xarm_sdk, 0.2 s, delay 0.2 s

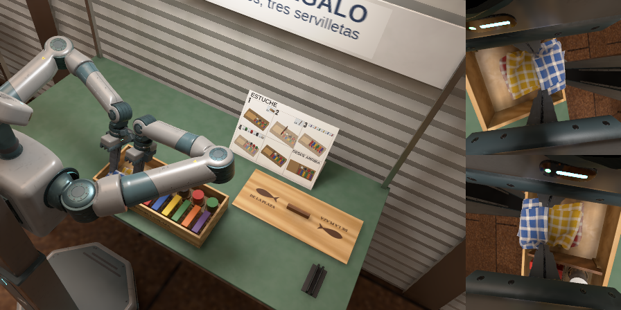R 349 -189 101, -34 0 -94, 94 -5 -34, 2. L 349 -72 101, -35 0 -94, -94 5 35, 2. Base. Camera -308 -882 1390, 59 26 -77, 49 -87 8
right.set_servo_cartesian([348.7, -189.0, 100.6, -159.9, 0.9, 87.2])
right.set_gripper_position(12)
left.set_servo_cartesian([349.1, -71.8, 101.4, 159.7, -0.8, -92.9])
left.set_gripper_position(13)
base.move(0.0, 0.0, 0.0)

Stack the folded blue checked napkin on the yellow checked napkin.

right.set_servo_cartesian([379.3, -188.0, 77.6, -164.6, 0.5, 87.1])
right.set_gripper_position(19)
left.set_servo_cartesian([378.8, -71.4, 78.5, 164.4, -0.7, -93.0])
left.set_gripper_position(19)
